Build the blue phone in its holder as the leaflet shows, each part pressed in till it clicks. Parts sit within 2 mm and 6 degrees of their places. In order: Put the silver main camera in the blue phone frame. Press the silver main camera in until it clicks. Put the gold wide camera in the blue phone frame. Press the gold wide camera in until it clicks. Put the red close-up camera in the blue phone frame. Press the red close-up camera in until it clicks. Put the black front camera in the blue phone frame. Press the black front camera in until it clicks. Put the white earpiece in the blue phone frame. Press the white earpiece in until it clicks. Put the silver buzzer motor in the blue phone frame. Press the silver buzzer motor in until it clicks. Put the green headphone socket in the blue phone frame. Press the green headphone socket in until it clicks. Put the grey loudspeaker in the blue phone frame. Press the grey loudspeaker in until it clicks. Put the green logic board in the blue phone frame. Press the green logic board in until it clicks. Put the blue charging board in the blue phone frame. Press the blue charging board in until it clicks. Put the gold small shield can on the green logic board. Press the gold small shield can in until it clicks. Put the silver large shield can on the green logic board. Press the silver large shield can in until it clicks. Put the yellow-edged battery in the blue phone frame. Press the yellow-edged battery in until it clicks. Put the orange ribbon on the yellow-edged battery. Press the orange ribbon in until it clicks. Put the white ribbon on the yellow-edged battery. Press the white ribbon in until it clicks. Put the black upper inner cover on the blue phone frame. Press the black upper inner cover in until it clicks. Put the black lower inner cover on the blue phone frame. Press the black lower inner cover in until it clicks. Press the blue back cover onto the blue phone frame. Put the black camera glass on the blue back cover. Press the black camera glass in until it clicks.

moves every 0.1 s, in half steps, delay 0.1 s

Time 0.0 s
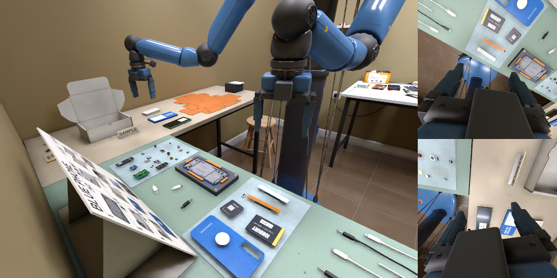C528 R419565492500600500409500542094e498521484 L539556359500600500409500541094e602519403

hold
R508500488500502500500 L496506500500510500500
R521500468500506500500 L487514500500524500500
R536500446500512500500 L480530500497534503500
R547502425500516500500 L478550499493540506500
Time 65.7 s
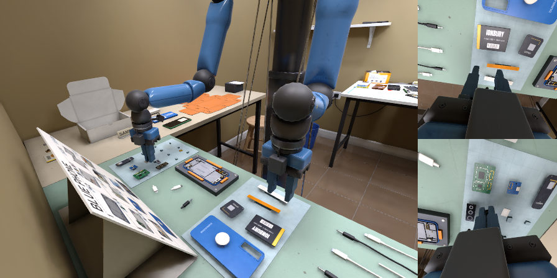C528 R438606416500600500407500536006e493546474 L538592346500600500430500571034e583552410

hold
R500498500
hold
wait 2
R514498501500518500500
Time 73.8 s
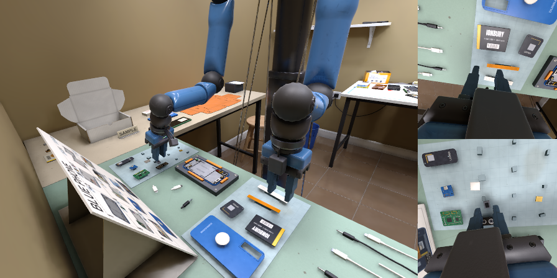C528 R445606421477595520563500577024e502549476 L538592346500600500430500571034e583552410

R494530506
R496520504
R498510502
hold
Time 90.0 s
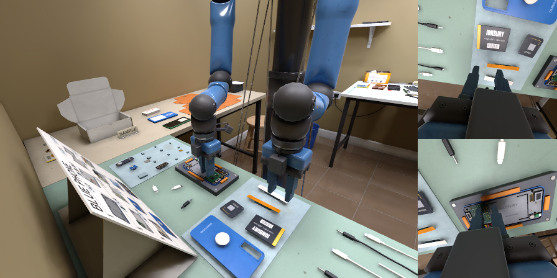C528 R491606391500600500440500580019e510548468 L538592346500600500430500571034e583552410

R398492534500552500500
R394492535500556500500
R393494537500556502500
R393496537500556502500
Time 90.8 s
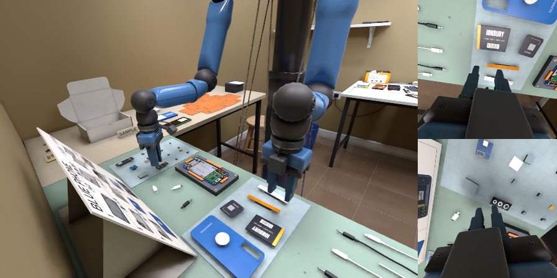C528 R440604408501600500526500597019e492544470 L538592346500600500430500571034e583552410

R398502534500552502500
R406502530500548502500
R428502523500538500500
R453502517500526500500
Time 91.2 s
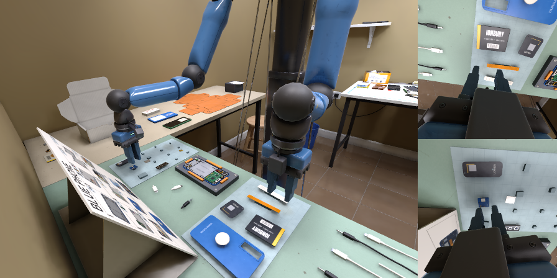C528 R420605415501600500559500581019e480539467 L538592346500600500430500571034e583552410

R477500509500512502500
hold
hold
hold
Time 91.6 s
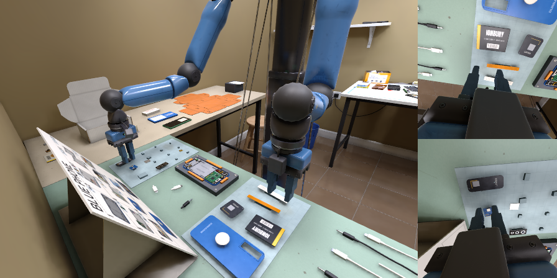C528 R417605416500600500563500578019e478538467 L538592346500600500430500571034e583552410

hold
hold
R500516500
R500532500500498500500
R500530500
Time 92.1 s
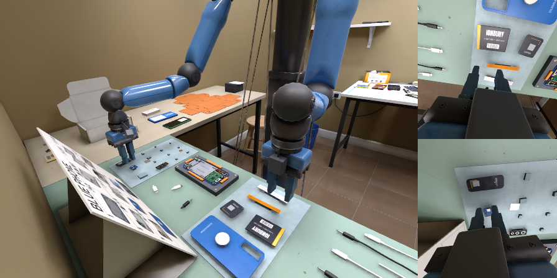C528 R417607416500600500563500578019e478538467 L538592346500600500430500571034e583552410

R500520500500498500500
R500510502
hold
hold
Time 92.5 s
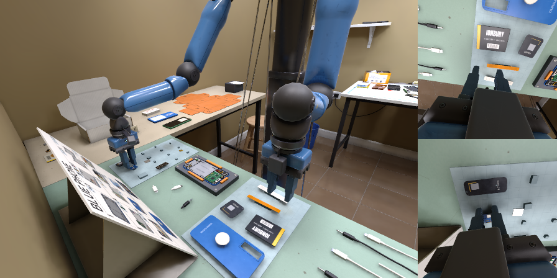C528 R417612416500600500562500579019e477537467 L538592346500600500430500571034e583552410

R500500500500500500488
hold
hold
hold
hold
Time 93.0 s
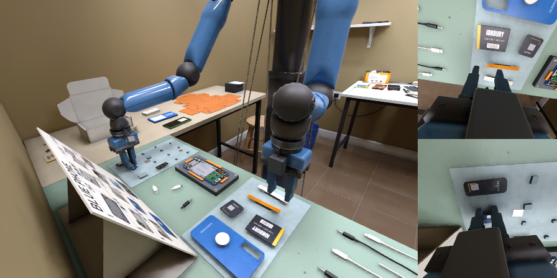C528 R417612416500600500562500579010e477537466 L538592346500600500430500571034e583552410

hold
R502498500
R502490500500500500497
R500482500
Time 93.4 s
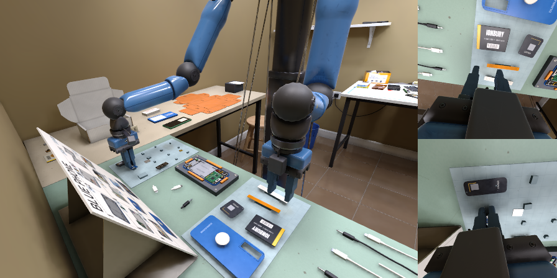C528 R417611416500600500562500579008e477537467 L538592346500600500430500571034e583552410

R500476500
R500476500
R500484500
hold
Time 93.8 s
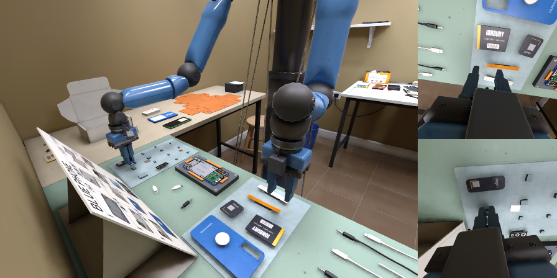C528 R417607416500600500562500579008e478538467 L538592346500600500430500571034e583552410

hold
hold
R526496500500502500500
R556494500500504500500
R586492499500506500500
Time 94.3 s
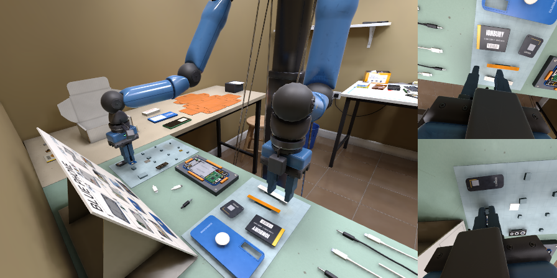C528 R419606416500600500562500578008e480539468 L538592346500600500430500571034e583552410

R606490499500506500500
R616492499500506500500
R618494500500508500500
R616500499500508500500
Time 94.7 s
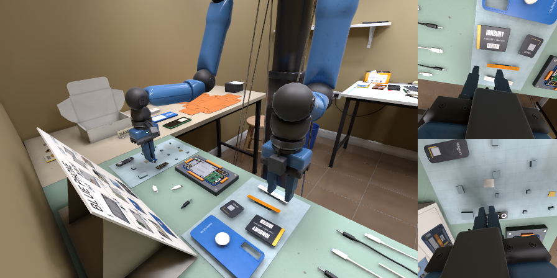C528 R445604416500600500566500575008e499549478 L538592346500600500430500571034e583552410

R614506499500506498500
R608508499500506498500
R594508498500506498500
R564514498
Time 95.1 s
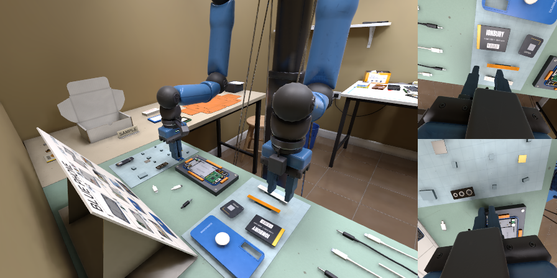C528 R466605416500600500569500572008e508551484 L538592346500600500430500571034e583552410

R534518498500502500500
R514512501
R502504500
hold
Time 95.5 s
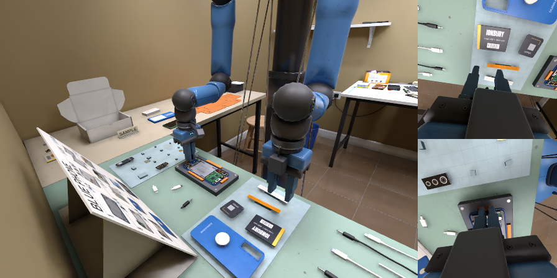C528 R476608416499600500571500571008e511552487 L538592346500600500430500571034e583552410

hold
R500502500
R500506500
R500504500500502498500
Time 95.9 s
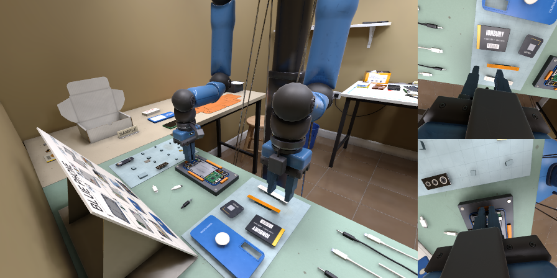C528 R476608415500600500571500571008e511552487 L538592346500600500430500571034e583552410

R500502500500502500505
R500500500
hold
hold
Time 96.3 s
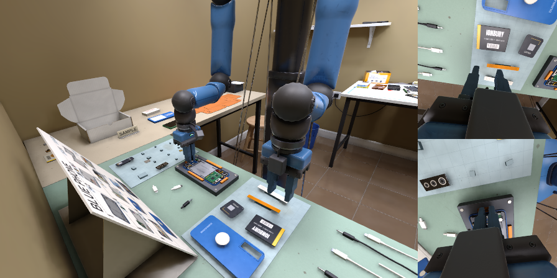C528 R476609415500600500572500570008e511552487 L538592346500600500430500571034e583552410

hold
R500496500
R502492498
R511494489
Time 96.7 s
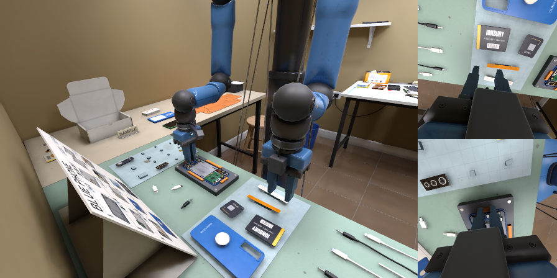C528 R476608415500600500572500570013e511552487 L538592346500600500430500571034e583552410

R519498479
R515500485
R506500494
hold
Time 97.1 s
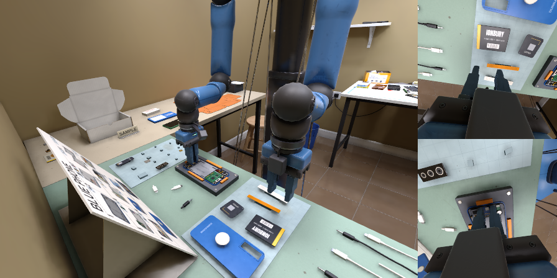C528 R479608412500600500571500570013e511552486 L538592346500600500430500571034e583552410

R500498502500500498487
hold
R500500500
hold
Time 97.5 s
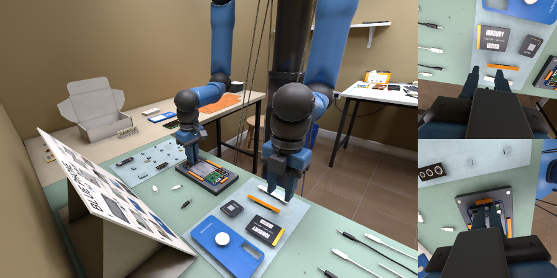C528 R479607412500600500572500570012e511552485 L538592346500600500430500571034e583552410

hold
hold
R500500500
R500508500
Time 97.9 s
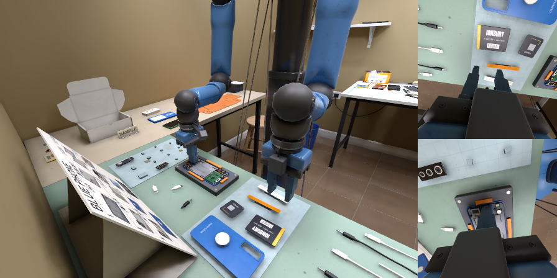C528 R479608412500600500571500570000e511552485 L538592346500600500430500571034e583552410

R500518500
R500524500
R500532502
R500534502500500500500
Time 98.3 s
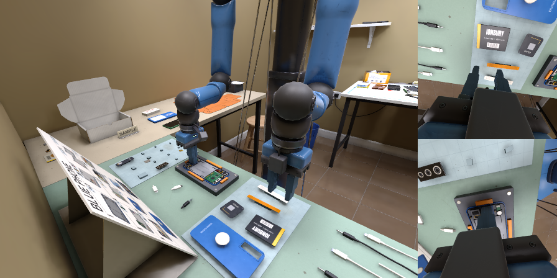C528 R479609412500600500572500570000e511552485 L539592346500600499430500571034e583552410

R500532502
R500518502
R500506502
R500502502
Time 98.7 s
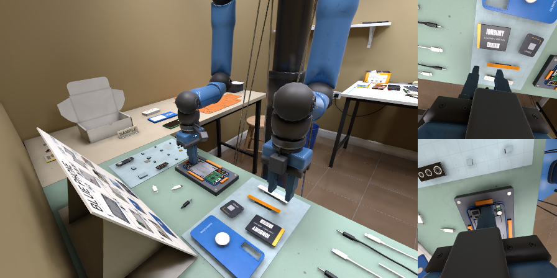C528 R479609412499600500572500570000e511552485 L538593346500600500430500571034e583552410

hold
R500502500
hold
R500500500
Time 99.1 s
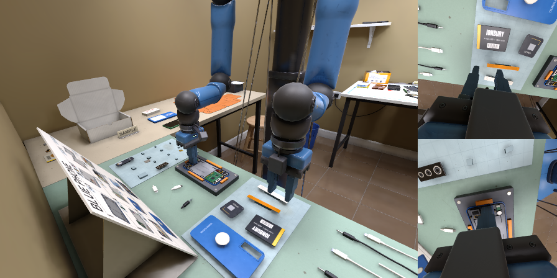C528 R479609412500600500572500570000e511552485 L538592346500600500430500571034e583552410

R500492500
R498484504500500500524
R490484523500502500500
R479488545500504500500
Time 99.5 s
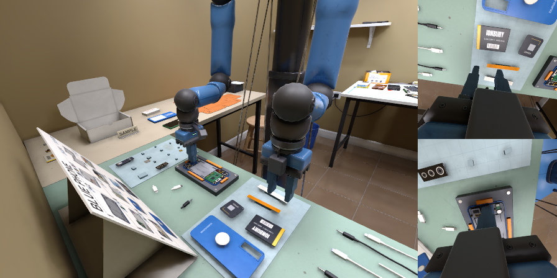C528 R478606413500600500572500570000e511552486 L538592346500600500430500571034e583552410

R465490570500506500500
R454494589500508500500
R452502595500510500500
R454510591500510500500
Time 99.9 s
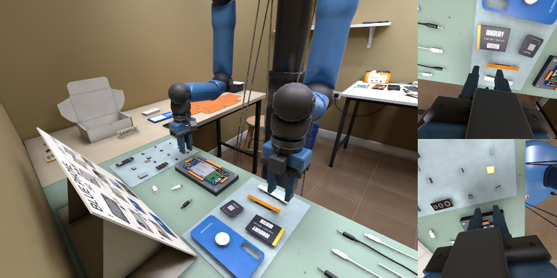C528 R469605432500600500576500565024e515553497 L538592346500600500430500571034e583552410

R463512572
R475510549502504502500
R486506523
hold
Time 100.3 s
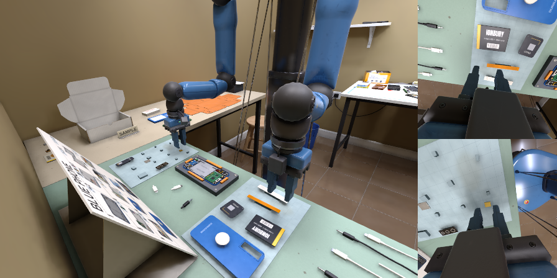C528 R463607444500600500578500562024e518553501 L538592346500600500430500571034e583552410

R500502500500500500500
hold
R502502502
R502518502
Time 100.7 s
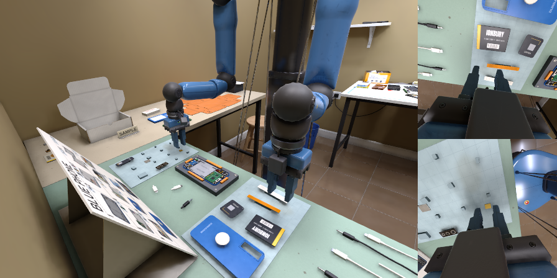C528 R463607444500600500578500562024e519553501 L538592346500600500430500571034e583552410

R500534500500502500500
R500532500
R500522500
hold
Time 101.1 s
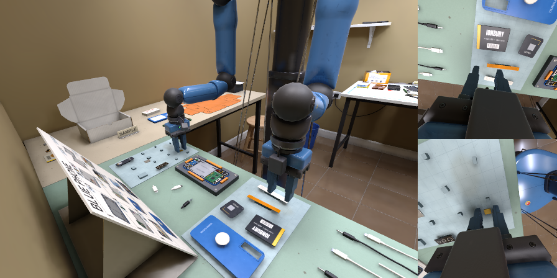C528 R463614444500600500579500561024e519553501 L538592346500600500430500571034e583552410

R500502500
R500502500500500500486
hold
hold
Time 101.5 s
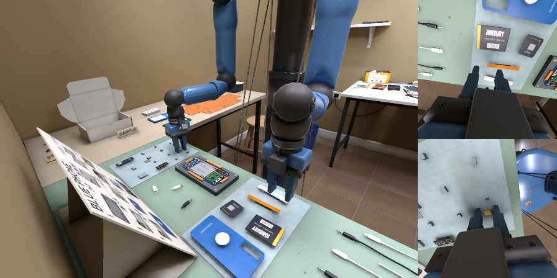C528 R463614444500600500579500561017e519553501 L538592346500600500430500571034e583552410

hold
R500502500500500500495
hold
R500496500
R500484500
R500472500
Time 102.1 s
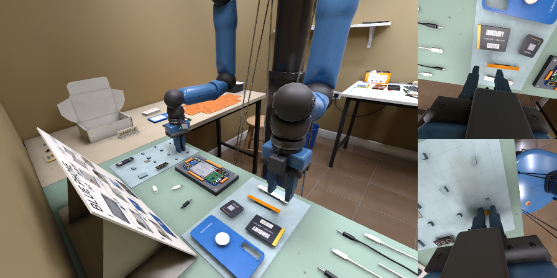C528 R463613444500600500579500561013e519553502 L538592346500600500430500571034e583552410

R500464500
R500470500
R500486500
hold
